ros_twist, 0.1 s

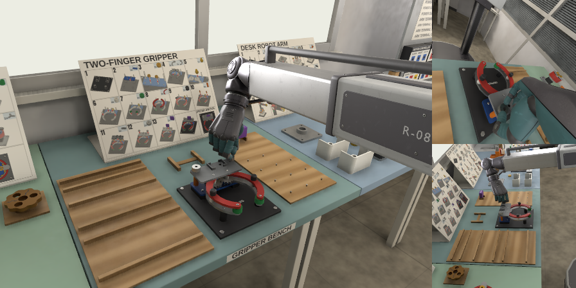R 696 -13 68, 0 0 -100, -62 79 0, 2, tips 18 32 104, 19 62 104, 6 35 84, -8 31 75, -18 31 67. Base. Camera 83 401 510, 75 -45 -48, -49 -87 5

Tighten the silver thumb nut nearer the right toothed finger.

twist: {linear: {x: -0.005, y: -0.005, z: -0.003}, angular: {x: 0.00, y: 0.00, z: -1.83}}
gripper: {position: 0.000}
thumb: {thumb_x: -0.004, thumb_y: 0.010, thumb_z: 0.001}
index: {index_x: 0.000, index_y: 0.000, index_z: 0.000}
middle: {middle_x: 0.000, middle_y: -0.007, middle_z: -0.015}
ring: {ring_x: 0.001, ring_y: -0.004, ring_z: -0.013}
little: {little_x: 0.005, little_y: -0.005, little_z: -0.018}
cmd_vel: {linear: {x: 0.000, y: 0.000}, angular: {z: 0.00}}
